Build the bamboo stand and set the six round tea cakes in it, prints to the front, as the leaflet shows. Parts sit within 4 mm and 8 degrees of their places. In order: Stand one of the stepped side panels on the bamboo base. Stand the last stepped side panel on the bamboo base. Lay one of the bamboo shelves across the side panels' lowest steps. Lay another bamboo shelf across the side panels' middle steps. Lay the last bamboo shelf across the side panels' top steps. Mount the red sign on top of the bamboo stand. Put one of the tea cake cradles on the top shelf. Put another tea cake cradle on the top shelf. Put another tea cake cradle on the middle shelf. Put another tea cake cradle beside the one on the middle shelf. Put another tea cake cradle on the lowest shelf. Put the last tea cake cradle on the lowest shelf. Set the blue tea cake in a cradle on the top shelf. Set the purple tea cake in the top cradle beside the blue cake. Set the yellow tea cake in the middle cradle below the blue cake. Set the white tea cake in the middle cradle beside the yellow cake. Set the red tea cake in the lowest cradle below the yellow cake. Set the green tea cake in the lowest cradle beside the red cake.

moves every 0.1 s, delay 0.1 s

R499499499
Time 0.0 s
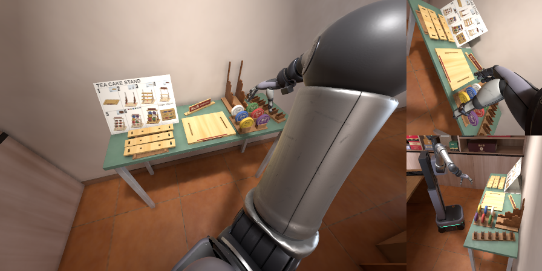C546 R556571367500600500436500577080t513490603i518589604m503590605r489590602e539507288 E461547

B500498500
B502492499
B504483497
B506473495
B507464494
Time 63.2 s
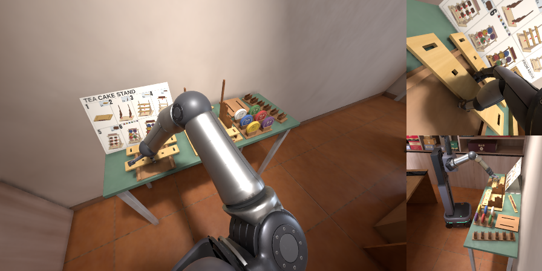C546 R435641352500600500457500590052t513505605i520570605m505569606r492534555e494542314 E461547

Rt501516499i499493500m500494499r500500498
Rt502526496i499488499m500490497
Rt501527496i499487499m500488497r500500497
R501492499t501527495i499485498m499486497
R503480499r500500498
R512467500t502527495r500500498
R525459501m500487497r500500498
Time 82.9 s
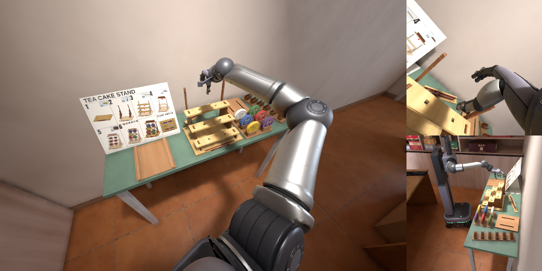C546 R501571408486592536469461587063t513501604i520577605m506577605r491534555e564548315 E461547

R458459504525488527500e499505503
R458470496519482529500e500506502
R460483486513475528500e501509503
R461496474506469524500
R463508461499463518500e502512503
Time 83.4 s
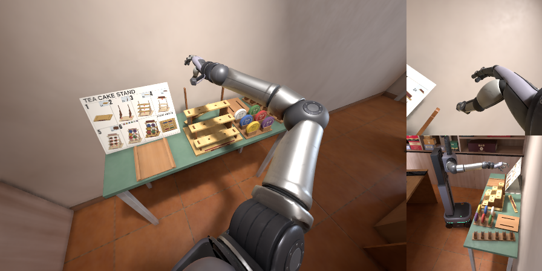C546 R483557409444565552475427564063t513501604i520577605m506577605r491534555e563549316 E461547

R465516446493458511500e503511501
R470523433490456502500e504509500
R477527427488457492500e505506498
R486527427489461484500e505505498
R495527431491466478500e505504498
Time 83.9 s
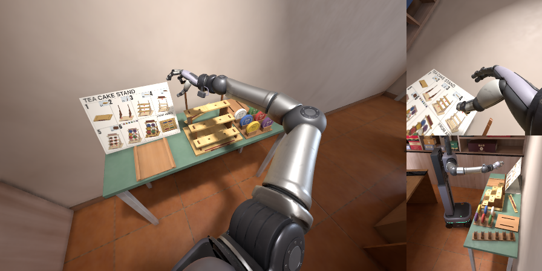C546 R469564383422562504447430549063t513501604i520577605m506577605r491534555e565553317 E461547

R503528439494473473500e506504497
R512528449496479470500e505502497
R518528460498485467500e504500497
R524527471500491466500e504500497
R528525481501497466500e504500497
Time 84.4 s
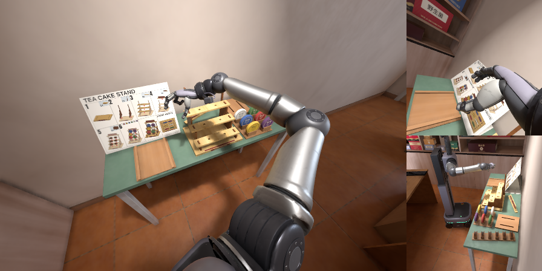C546 R475578358461589475409468528063t513501604i520577605m506577605r491534555e567554316 E461547

R530521490503503467500e504500497
R531517496504507470500e503500498
R530513502506509473500e503501498
R528509505507511476500e503501498
R526505507507512479500e502501499
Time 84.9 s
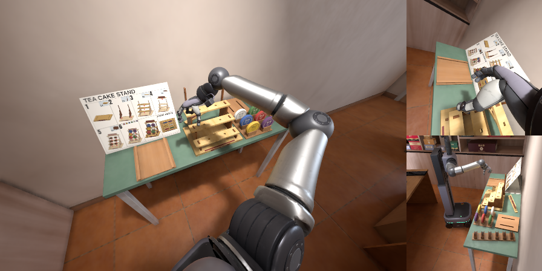C546 R488586357496598481406503534063t513501604i520577605m506577605r491534555e569555315 E461547

R522502507507512483500e502501499
R518500506506510487500e502501499
R514499505505508490500
R509498504503506493500
R505499502
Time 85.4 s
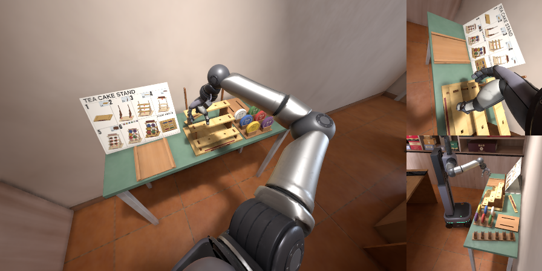C546 R497587360516598488415519549063t513501604i520577605m506577605r491534555e570555314 E461547

R501499500501501498500
hold
hold
B501500499
B507499495
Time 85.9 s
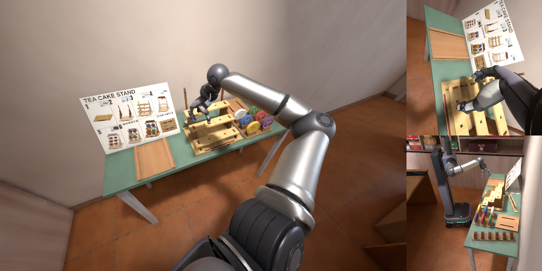C546 R498587361518598489416521550063t513501604i520577605m506577605r491534555e570555314 E461547

B519498487
B534497478
B546496469
B556494462
B562493458
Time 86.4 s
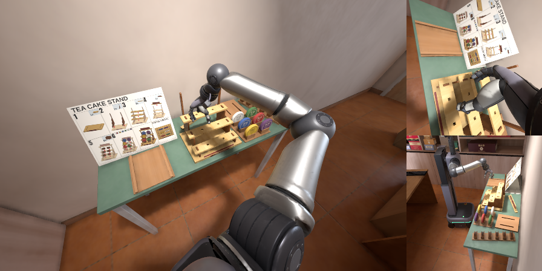C546 R498587361518598489416521550063t513501604i520577605m506577605r491534555e570555314 E461547

B564492456
R500500500 B562492457
B558493460
B550494466
B540496473
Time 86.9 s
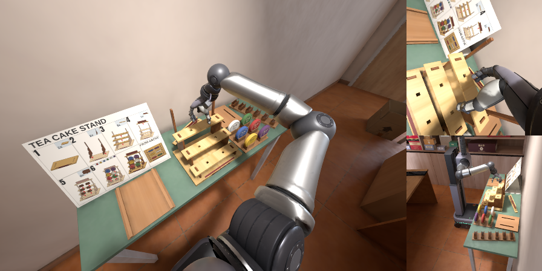C546 R498587360518598489416521550063t513501604i520577605m506577605r491534555e571555312 E461547

B527497482
B513499491
hold
hold
hold
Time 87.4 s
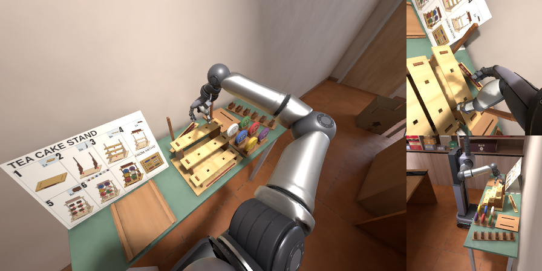C546 R498587360518598489416521550063t513501604i520577605m506577605r491534555e570555314 E461547

hold
hold
hold
hold
R490507510t500503500i500497500m500497500
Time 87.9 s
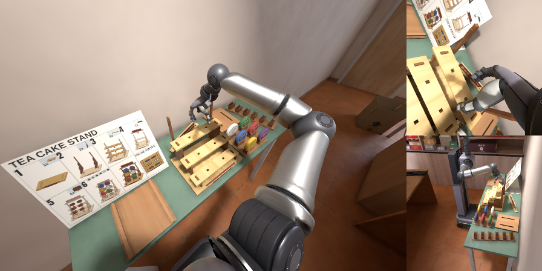C546 R498587361518598489416521550063t513501604i520577605m506577605r491534555e570555314 E461547

R480517522t500511500i500488500m500489500
R469527534t500512500i500487500m500488500
R464533540t500511500i500488500m500488500
R463537541t500511500i500490500m500489500
R465540539t500509500i500495500m500495500
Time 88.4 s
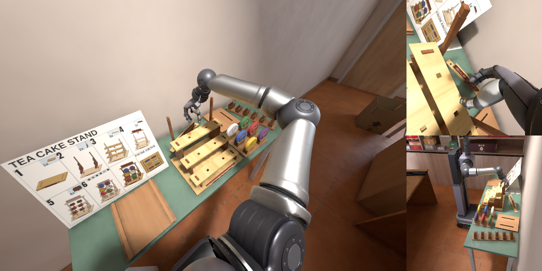C546 R488596372518598489416522550036t513514605i520562605m506563605r491534555e560549319 E461547

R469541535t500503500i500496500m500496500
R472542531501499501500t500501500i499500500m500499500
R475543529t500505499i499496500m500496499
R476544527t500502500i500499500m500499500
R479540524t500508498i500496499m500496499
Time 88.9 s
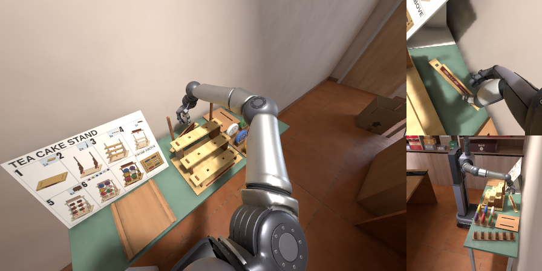C546 R475616387518598489416521549021t513523604i519556605m506556605r491534555e535554328 E461547

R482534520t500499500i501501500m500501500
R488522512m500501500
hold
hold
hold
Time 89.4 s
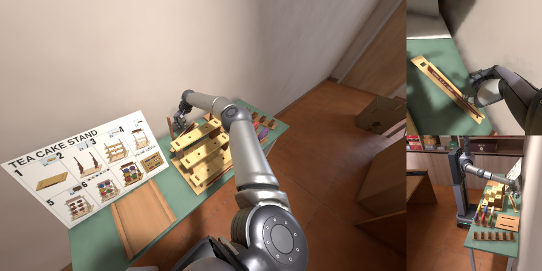C546 R470625393518598489416521549022t513522604i520557605m506557605r491534555e525561329 E461547

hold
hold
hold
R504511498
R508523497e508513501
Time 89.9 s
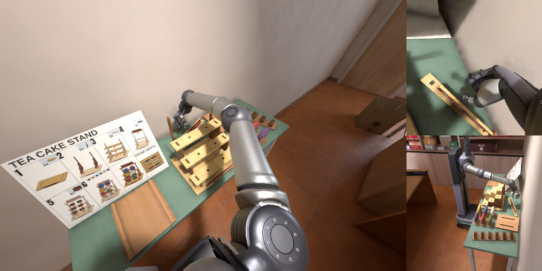C546 R470625393518598489416521550022t513522604i520557605m506557605r491534555e525561329 E461547

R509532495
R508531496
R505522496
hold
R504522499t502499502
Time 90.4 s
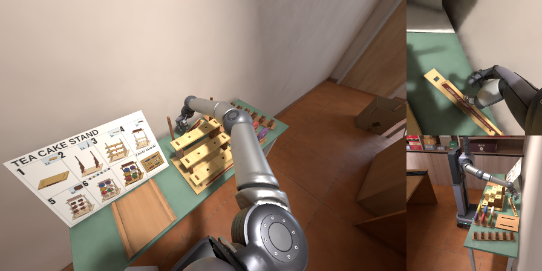C545 R472632394517598490416520550020t511523603i520557605m506557605r491534555e527565332 E461547

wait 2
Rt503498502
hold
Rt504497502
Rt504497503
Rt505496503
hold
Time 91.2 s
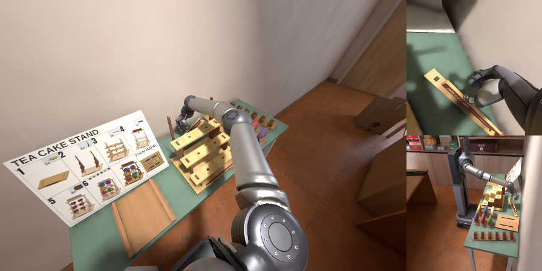C545 R472631394517598490416520550020t511524604i520557605m506557605r491534555e526565332 E461547

hold
R502503501
R500485504500499498500t506495501
R503480509502498495500
R507479513505497492500t502498500
R511486511506497490500t497502499
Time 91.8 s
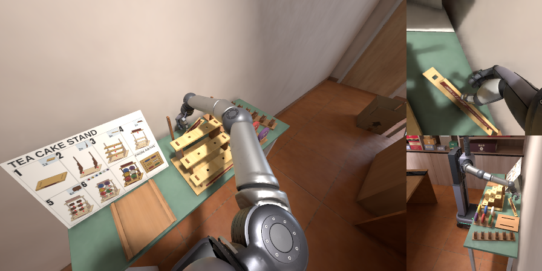C546 R473628393520597490416523549024t516519606i520557605m506557605r491534555e526563329 E461547

R512493511506497490500
R508497508504498493500t497502499
hold
hold
R500499499
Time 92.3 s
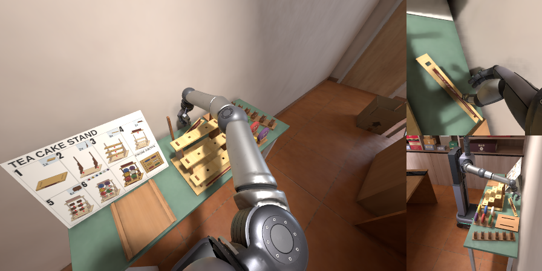C546 R477625398532595497417529548022t513522605i520557605m506557605r491534555e522562329 E461547

hold
hold
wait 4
R501500498
hold
hold
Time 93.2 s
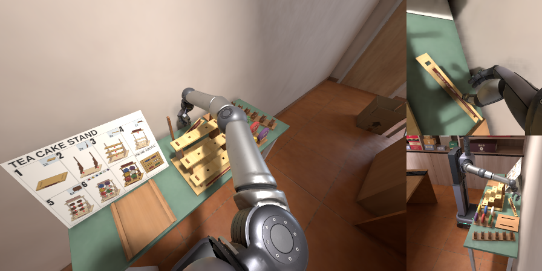C546 R477625398532595497417530548022t513522605i520557605m506557605r491534555e522562329 E461547

hold
hold
R504511498
R509523497
R512532496
R512531497
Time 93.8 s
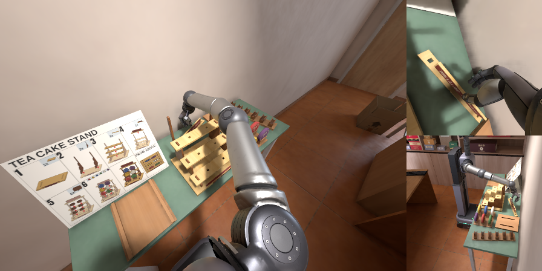C546 R479630398532595497417530548022t513522605i520557605m506557605r491534555e523563329 E461547

R508522498
hold
hold
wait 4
Rt500505500i500495500m500496500
hold
